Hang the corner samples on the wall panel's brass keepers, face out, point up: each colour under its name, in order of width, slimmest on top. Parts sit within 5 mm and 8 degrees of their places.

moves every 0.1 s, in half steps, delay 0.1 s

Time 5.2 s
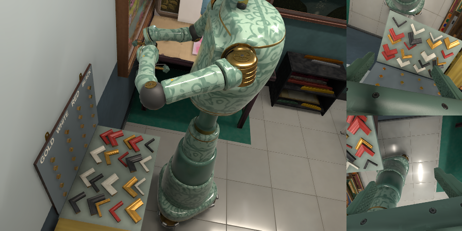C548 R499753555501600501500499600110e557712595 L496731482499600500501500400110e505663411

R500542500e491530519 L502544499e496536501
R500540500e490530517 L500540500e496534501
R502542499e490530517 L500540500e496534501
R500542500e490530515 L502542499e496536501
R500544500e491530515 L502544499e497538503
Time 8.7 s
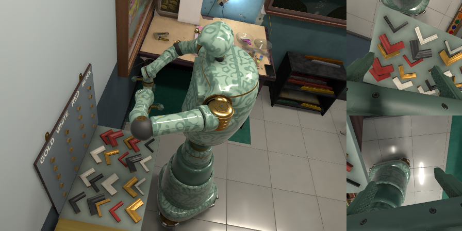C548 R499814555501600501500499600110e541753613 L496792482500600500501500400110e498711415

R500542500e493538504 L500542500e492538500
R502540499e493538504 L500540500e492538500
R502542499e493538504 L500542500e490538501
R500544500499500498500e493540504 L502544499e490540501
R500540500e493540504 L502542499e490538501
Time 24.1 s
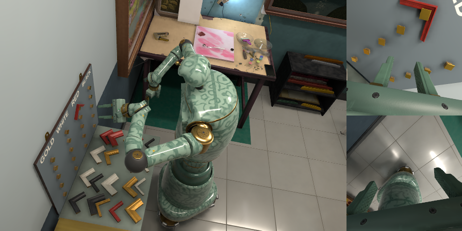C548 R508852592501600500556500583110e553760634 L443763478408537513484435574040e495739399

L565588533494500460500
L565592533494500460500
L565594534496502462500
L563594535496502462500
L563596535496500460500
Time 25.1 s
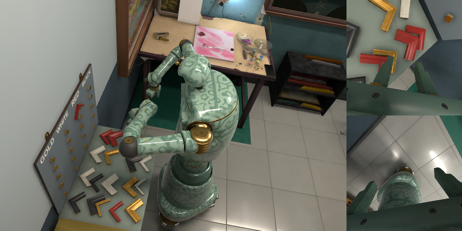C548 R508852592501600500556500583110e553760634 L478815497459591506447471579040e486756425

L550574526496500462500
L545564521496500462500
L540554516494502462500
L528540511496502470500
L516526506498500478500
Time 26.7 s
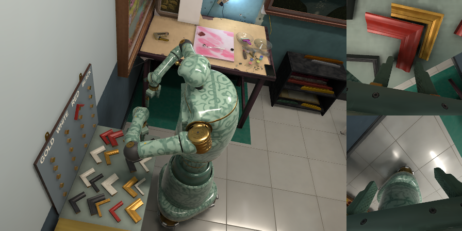C548 R508852592501600500556500583110e553760634 L492845504500600500442500581040e490775433

L502510499
L500502500
hold
hold
L500500500500500500460
hold
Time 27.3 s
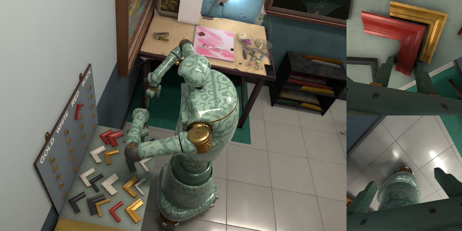C548 R508852592501600500556500583110e553760634 L492846504500600500442500581040e490776433

hold
hold
L502498499
L502492499
L500482500
L496468499500500506500
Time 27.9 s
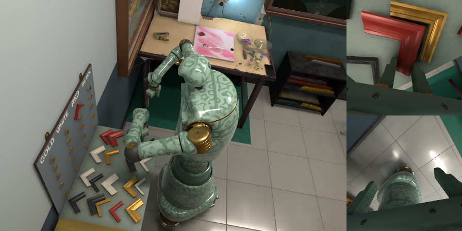C548 R508852592501600500556500583110e553760634 L492844504500600500442500581028e489775433

L493456498502500514500
L486452493503498526500
L477454490505498534500
L468454488506500538500
L459456484504500538500
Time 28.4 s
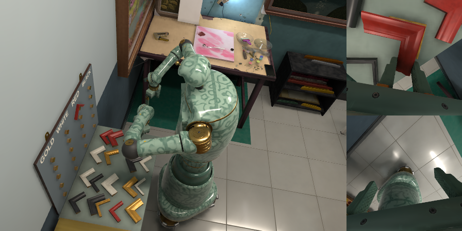C548 R508852592501600500556500583110e553760634 L488834503480598503443485581028e487768431

L451456478504498538500
L445458473504498538500
L442458470506500538500
L438458469506500538500
L435460467504500538500
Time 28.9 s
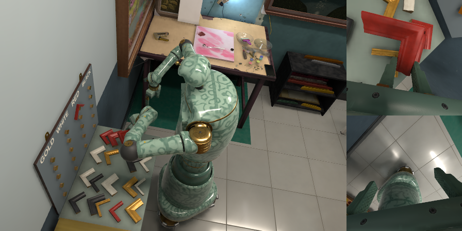C548 R508852592501600500556500583110e553760634 L472821495444583508453460579028e487760422

L433462466504498540500
L431462465506498540500
L431462465506500538500
L431464467504500538500
L433466466504498540500
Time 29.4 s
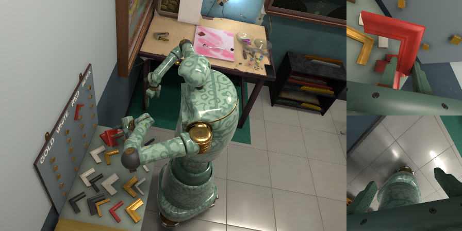C548 R508852592501600500556500583110e553760634 L453811486419558511470443576028e490759411

L436466469506498540500
L440466470506500540500
L443468472506500540500
L448470477506500538500e506504490
L454472481506498538500e502508499
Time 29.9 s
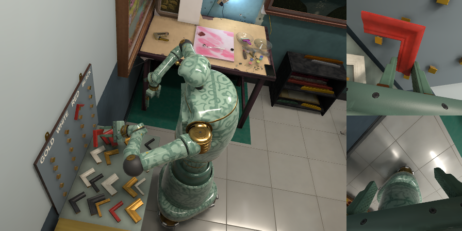C548 R508852592501600500556500583110e553760634 L437803479404525513492432573028e492761405

L461474486504498538500e501514504
L469482492504500532500
L478488495504500524500
L489494499
L498498501499500504500
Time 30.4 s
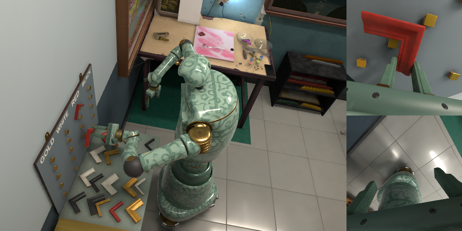C548 R508852592501600500556500583110e553760634 L430799477401500513509429570028e492764406

hold
hold
L480502503
L460506506
L460504506
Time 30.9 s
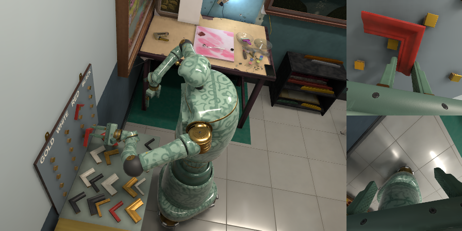C548 R508852592501600500556500583110e553760634 L425799478401500513509430570028e491764408

L470502504
L484504502e495494512
L494510500e496498509
L494512500
L496512499
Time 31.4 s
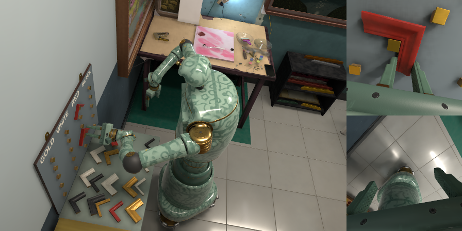C548 R508852592501600500556500583110e553760634 L422801478401500513510430570028e491764411

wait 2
L496504499
hold
L496504499500500500510
L496502499
L498500501
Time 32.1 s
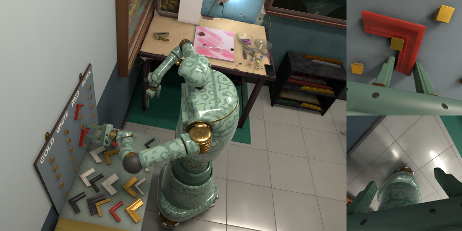C548 R508852592501600500556500583110e553760634 L422802478401500513510430571038e491764411

L506496498
L508496498
L512498499
L518498497499498498500
L532500496500498494500
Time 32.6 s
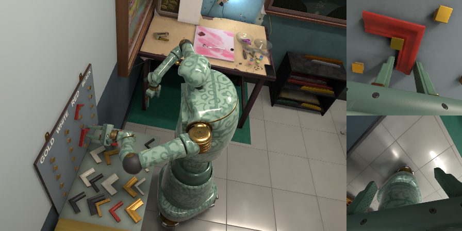C548 R508852592501600500556500583110e553760634 L423802478401500513509430571038e491764410

L546502494500500485500
L553508498500500475500e507490480
L554512502498498468485e502486485
L558518507496498462500e500488494
L559522511498498461500
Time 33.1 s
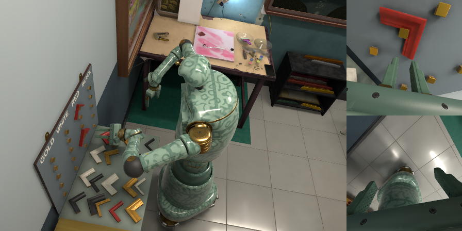C548 R508852592501600500556500583110e553760634 L438805478404524511491431572023e493763405

L563524518498496461500
L566528524497496459500
L567528528497498459500e492506523
L570530529498498461500e491506527
L572532530498498461500e490510532
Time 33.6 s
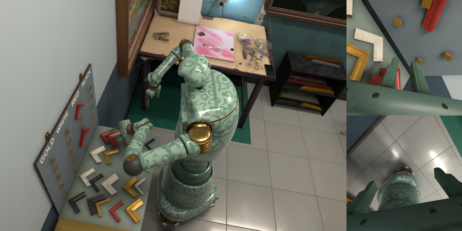C548 R508852592501600500556500583110e553760634 L455812484418557508466440572023e491764409

L575534532498498461500e489512538
L573534532498498461500
L575534534498498461500
L577534533498498461500
L577534533496496462500
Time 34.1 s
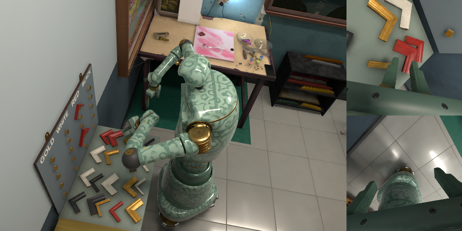C548 R508852592501600500556500583110e553760634 L475822492443582505446458572023e489767420

L577534531497496459500
L578532529497498459500
L579530525498498461500
L578528523498498461500
L575526519498498461500
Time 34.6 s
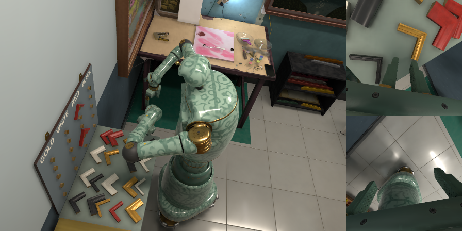C548 R508852592501600500556500583110e553760634 L496830500475597502432482571023e488771430

L574524513498498461500
L558520507500498469500
L542516503500498477500e510528499
L523510500
L508504500499500496500
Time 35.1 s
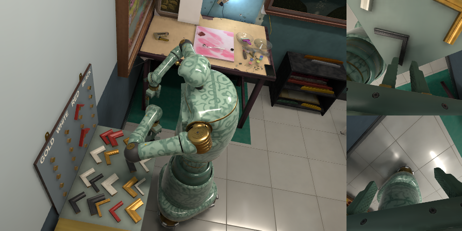C548 R508852592501600500556500583110e553760634 L509835502499600500429499570023e490776432

hold
hold
L502518501
L504534501502498499500
L504542501
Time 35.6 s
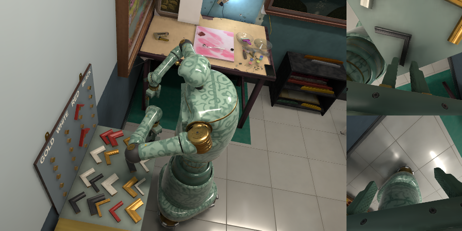C548 R508852592501600500556500583110e553760634 L510839502500600500429500570023e491779432

L500540500
L500532500
L502522499
hold
L500502500
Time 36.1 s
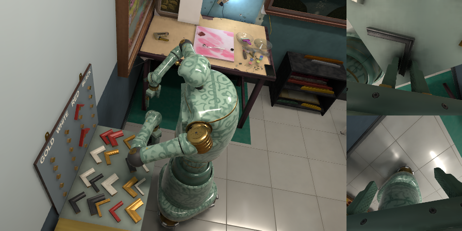C548 R508852592501600500556500583110e553760634 L510847502500600500429500570023e494784431

hold
hold
L502498499500500500477
hold
L500500500
hold
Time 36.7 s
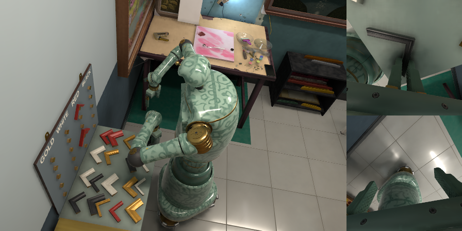C548 R508852592501600500556500583110e553760634 L510847502500600501429500570010e494785431

L500498500
L500492500
L500482500501500502500
L498468501500500508500
L490456501500502515500
L468446502500502525500
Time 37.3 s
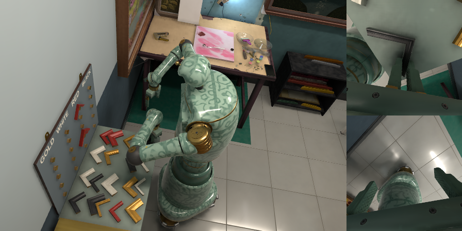C548 R508852592501600500556500583110e553760634 L509840502495600501429495570010e491780432

L441438505500502533500e480452510
L427430505502502537500
L423424506502504539500
L423416508503504541500
L423412508503502541500
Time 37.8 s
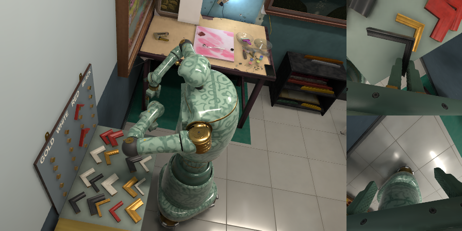C548 R508852592501600500556500583110e553760634 L492824504466594503435474572010e487768434

L421408506502502539500
L423408506502502539500e494446500
L425406507502502539500e496452499
L428404509503502541500e498454499
L428402509501502541500e499458496
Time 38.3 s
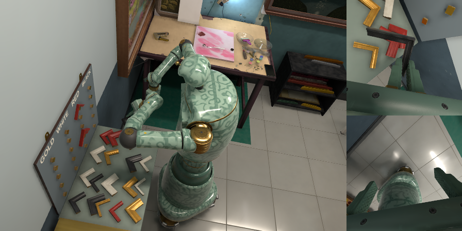C548 R508852592501600500556500583110e553760634 L470796506432573506452450572010e484749434

L427402507503502541500e500464494
L429404506502504539500
L430402508502504539500
L434402507503502541500
L438406508503502541500
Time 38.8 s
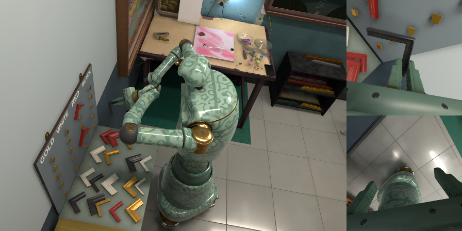C548 R508852592501600500556500583110e553760634 L451770509411545509475435572010e485741432

L442412507503504541500
L446420506502504539500
L452430507502504539500
L460442506504502538500
L468460504502502532500
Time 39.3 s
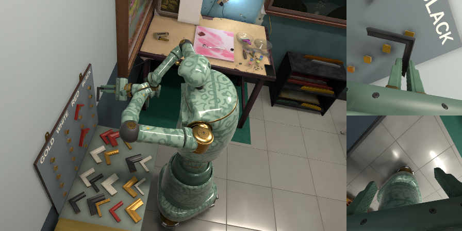C548 R508852592501600500556500583110e553760634 L438751510402514512499430571010e485737432

L476478504502502522500
L488492501501502512500
hold
hold
hold
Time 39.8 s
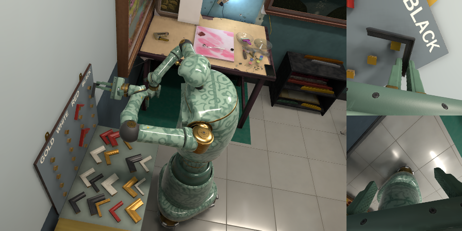C548 R508852592501600500556500583110e553760634 L434747511401499513510430570010e485736432

L480502501e501490504
L459506503499498498500e502486506
L458506505
L470502504
L484506502
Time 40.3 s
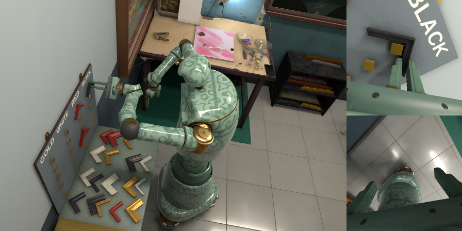C548 R508852592501600500556500583110e553760634 L426748512401500512509430570010e485735433

L494510500
L496514499
L496514499
hold
L496504499
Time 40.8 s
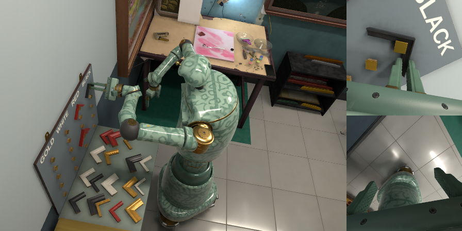C548 R508852592501600500556500583110e553760634 L426750512401500513509430571010e485736434

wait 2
L498502501500500500510
L500502500
L502500499
L506496500
L512496499
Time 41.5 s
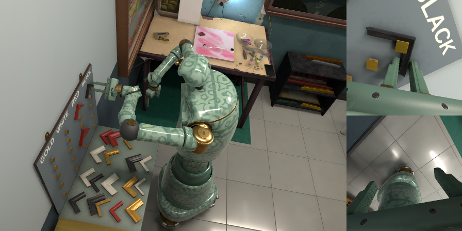C548 R508852592501600500556500583110e553760634 L426751512401500513509430571020e485736434

L520498497499500498500
L534500495498500492500
L546504494498498486500
L552514492496498478500e500498494
L550526493494498469508
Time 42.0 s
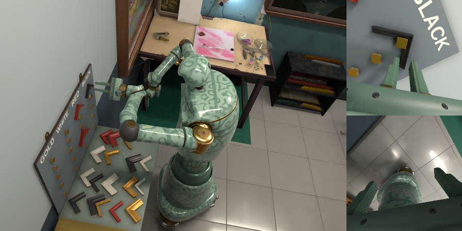C548 R508852592501600500556500583110e553760634 L434751511401508512503430571020e485737432

L550538493493498465500
L550552495495498464500
L552564494495498464500
L550572495493496465500
L550580495493496465500
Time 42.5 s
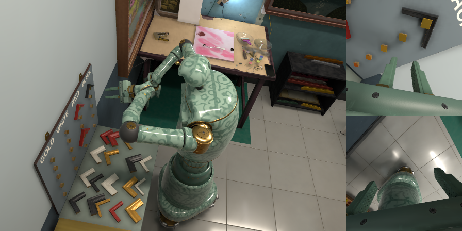C548 R508852592501600500556500583110e553760634 L446763509407536510483436575028e485739432

L551586497494498462500
L550592495494498462500
L548596495495498464500
L547598496495498464500
L547600496492498463500
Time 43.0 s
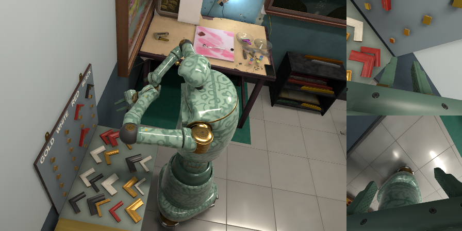C548 R508852592501600500556500583110e553760634 L459786508424565505462449578028e484746435

L545598496492498463500
L545594496495498464500
L542592495495498464500
L540586496495498464500
L536580497495498464500e511556501
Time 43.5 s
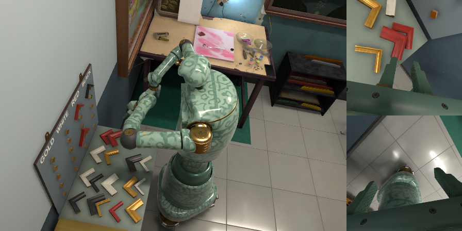C548 R508852592501600500556500583110e553760634 L472815507452588498446472579028e485760437

L534574497495498464500
L530564496495498464500
L528552497495498466500
L520538497497500472500
L510526499499500480500
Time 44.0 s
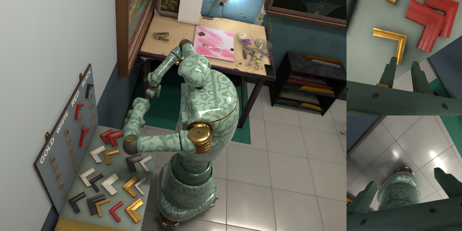C548 R508852592501600500556500583110e553760634 L480833506482598493439495579028e488771438

L504514499499498488500
hold
hold
hold
L497514497499502502500
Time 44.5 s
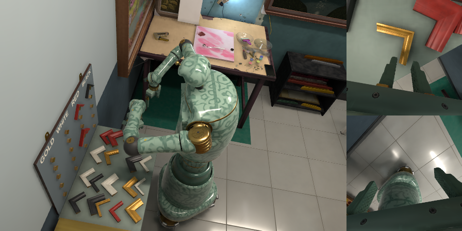C548 R508852592501600500556500583110e553760634 L481835506490599492438500579028e488772438

L492532494
L495540495
L499538498
L502530499
L501520502
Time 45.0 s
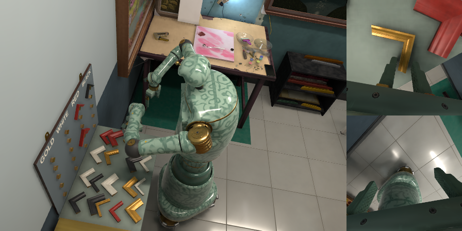C548 R508852592501600500556500583110e553760634 L480844505489599491439500579028e491778438

L500510500
hold
hold
hold
L500500500500500500472
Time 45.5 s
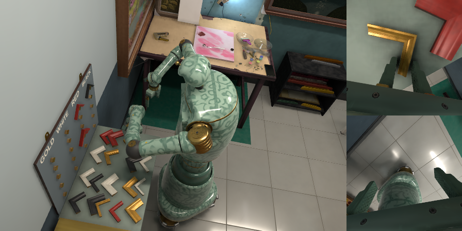C548 R508852592501600500556500583110e553760634 L480846505489599491439500579028e491779438

hold
hold
hold
L502494499
L502488499
L499476498501500504500
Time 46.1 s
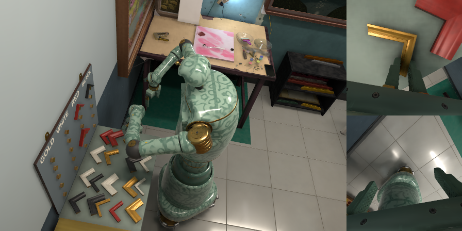C548 R508852592501600500556500583110e553760634 L480845505489599491439500579016e491778438

L495462497501500510500
L488448485503500520500
L476438463503500528500
L466432443502500532500
L458430428503500534500e498462424
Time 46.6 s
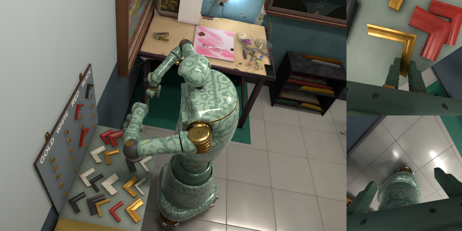C548 R508852592501600500556500583110e553760634 L475831498469595494441486579016e488769429

L454432421503500534500
L453436415505500536500
L450438414503500536500
L450440414503500534500
L450438414503498534500
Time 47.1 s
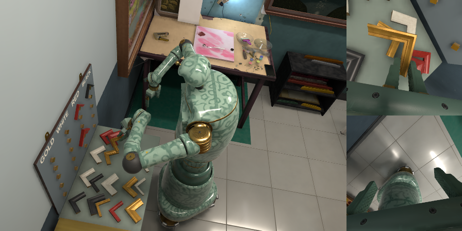C548 R508852592501600500556500583110e553760634 L462813476441581498449464578016e493762405

L452440413505498536500
L452440413505500536500
L454440411503500536500
L454440411503500536500
L452440413505500536500
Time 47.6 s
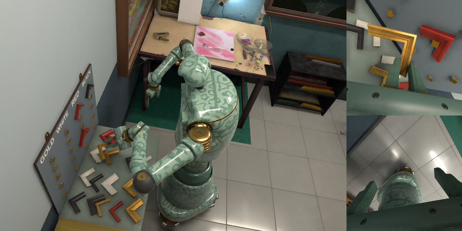C548 R508852592501600500556500583110e553760634 L449797453418558501463447576016e508758381

L452438413505500536500
L454438411503500536500
L454438411503500536500
L454436413505500536500
L454436413505500536500
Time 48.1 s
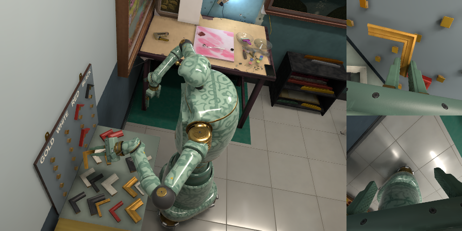C548 R508852592501600500556500583110e553760634 L436781429404528503483435574016e528754367

L455436415505500536500
L455436415505498536500e535490484
L453436417505498536500
L457444433504500532500
L465462453503500526500
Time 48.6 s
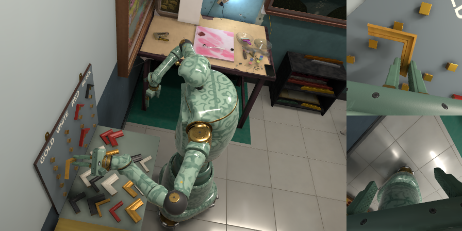C548 R508852592501600500556500583110e553760634 L424765407400498504504429570016e536753363

L477478475500500516500
L490492492500500508500
hold
hold
L482504503499498498500
